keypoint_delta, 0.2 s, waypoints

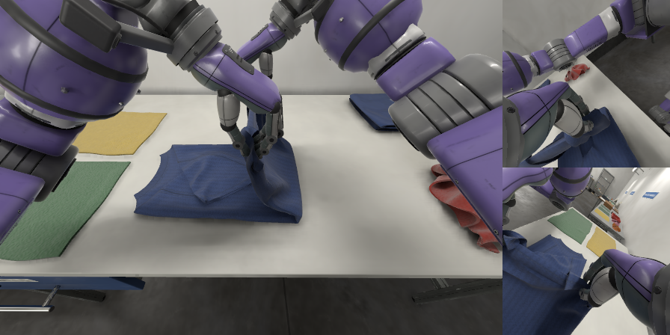R 3 172 405, 0 100 0, -100 0 3, 6, tips 16 39 122, 21 60 125, 4 60 124, -13 58 122. L -1 172 207, 0 100 0, -100 0 3, 4, tips 16 -40 123, 20 -59 125, 4 -59 124, -13 -55 122. Base. Head 0 46. Camera 1159, 0 72 70, 100 0 0

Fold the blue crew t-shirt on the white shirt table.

R500500500494500500505500500t500509497i500494498m500497499r500499500 L500500500504500500495500500t501489496i500507498m500503499r500501500 B502530500 E499500
